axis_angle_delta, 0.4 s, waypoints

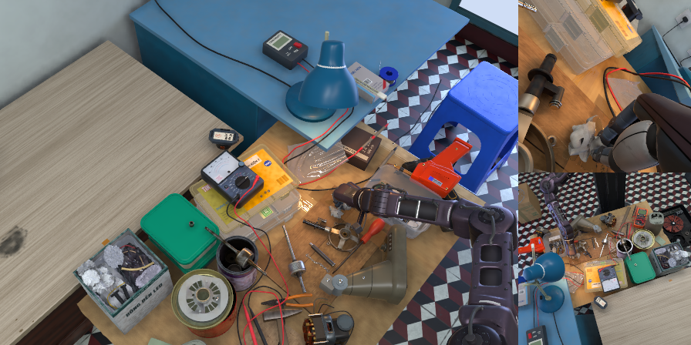R 489 -466 21, 4 -15 -99, 100 -8 5, 0, tips 11 37 104, 17 43 106, 3 44 105, -10 39 102, -23 40 92. Camera 246 240 1244, 33 -44 -84, -76 -65 4

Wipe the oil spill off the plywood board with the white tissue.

position: 1.2 0.0 0.0; gripper: 0.1; thumb: 0.3 1.4 -0.5; index: -0.1 -1.0 -0.4; middle: 0.0 -0.4 -0.2; ring: 0.0 0.0 0.0; little: 0.0 0.0 0.0
